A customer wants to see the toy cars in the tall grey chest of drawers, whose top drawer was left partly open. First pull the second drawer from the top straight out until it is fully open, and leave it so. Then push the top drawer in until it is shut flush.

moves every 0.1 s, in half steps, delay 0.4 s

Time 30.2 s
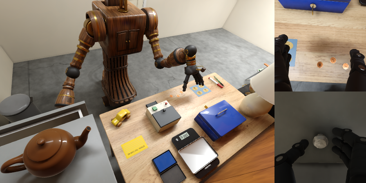C548 R417713307541500409591500541050t500465645i523533646m500533646r477533646e396675437 L611652403527582450412500452126t500576645i523426647m500426647r477426647e568669482

R506498491
R504500492
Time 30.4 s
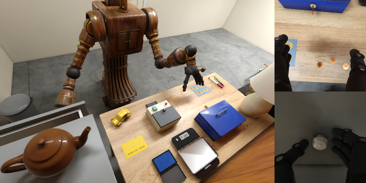C548 R418713306541500409591500541050t500465645i523533646m500533646r477533646e398675436 L611652403527582450412500452126t500576645i523426647m500426647r477426647e568669482

R500498500
hold
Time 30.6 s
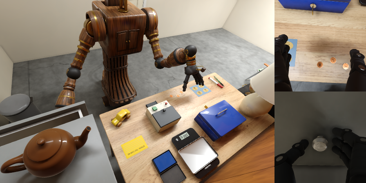C548 R418713305541500409591500541050t500465645i523533646m500533646r477533646e399675435 L611652403527582450412500452126t500576645i523426647m500426647r477426647e568669482

R500500500
hold
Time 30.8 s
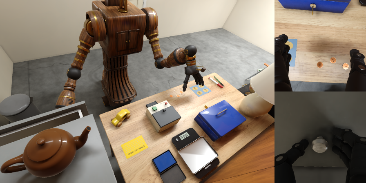C548 R419713304542500409591500542050t500465645i523533646m500533646r477533646e400675434 L611652403527582450412500452126t500576645i523426647m500426647r477426647e568669482

hold
hold
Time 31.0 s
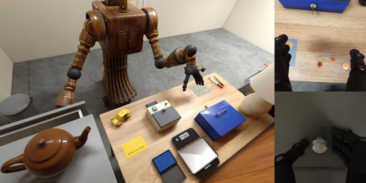C548 R419713304542500409591500542050t500465645i523533646m500533646r477533646e400674434 L611652403527582450412500452126t500576645i523426647m500426647r477426647e568669482

Rt500501500i500499500m500499500r500499500
Rt500510500i500490500m500490500r500490500
Rt500512500i500488500m500488500r500488500
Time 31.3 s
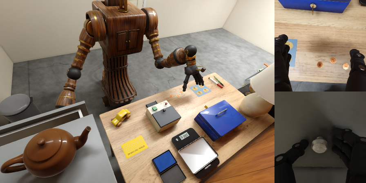C548 R419713304541500409591500541050t500465645i523533646m500533646r477533646e400675434 L611652403527582450412500452126t500576645i523426647m500426647r477426647e568669482

R498500501t500512500i500488500m500488500r500488500
Rt500512500i500488500m500488500r500488500
Rt500501500i500499500m500499500r500499500
Rt500506498i500500499m500500499r500500499
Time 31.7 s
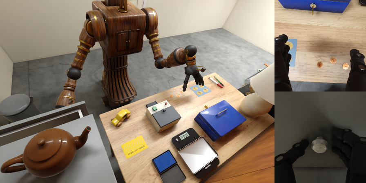C548 R419713304541500409591500541046t500467645i523531646m500531646r477531646e400675434 L611652403527582450412500452126t500576645i523426647m500426647r477426647e568669482

Rt500514494i500497498m500496497r500497498
Rt500522490i500492496m500490496r500492496
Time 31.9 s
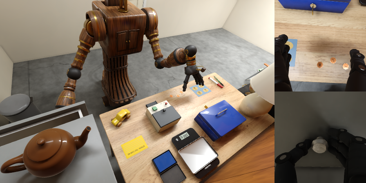C548 R419713304541500409591500541030t500475645i523523646m500523646r477523646e400675434 L611652403527582450412500452126t500576645i523426647m500426647r477426647e568669482

R501498502i500493497m500491497
Rt500521491i500493498m500488497r500493498
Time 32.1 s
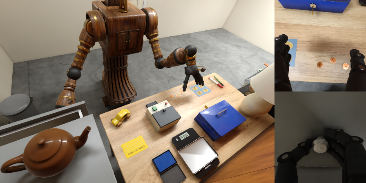C548 R418713304541500409591500541025t500477646i523518647m500519647r477518647e400675434 L611652403527582450412500452126t500576645i523426647m500426647r477426647e568669482

R501498504t500519492
hold
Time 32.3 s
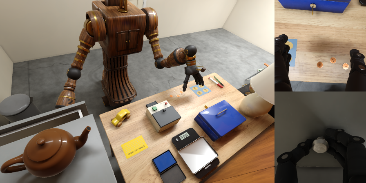C548 R418713304541500409591500541025t500477645i523519646m500520646r477518646e400674434 L611653403527582450412500452126t500576645i523426647m500426647r477426647e568669482

Rt500519492i500498500m500486496r500497500
Ri500498500
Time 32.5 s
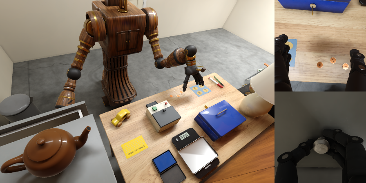C548 R418713304541500409591500541021t500480643i523513643m500519645r477513643e400674433 L611653403527582450412500452126t500576645i523426647m500426647r477426647e568669482

Rr500497499
hold
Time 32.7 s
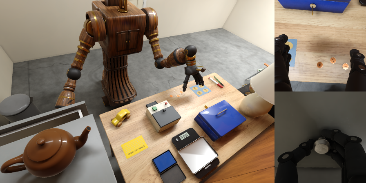C548 R418713303541500409591500541020t500481643i523510643m500519646r477511643e400674433 L611653403527582450412500452126t500576645i523426647m500426647r477426647e568669482

hold
R500498510
R496498515
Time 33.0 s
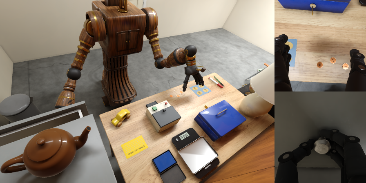C548 R418713303541500409591500541019t500482643i523508642m500519646r477509643e400674433 L611653403527582450412500452126t500576645i523426647m500426647r477426647e568669482

R492498526
R485498536
R475498551t500521490m500488495
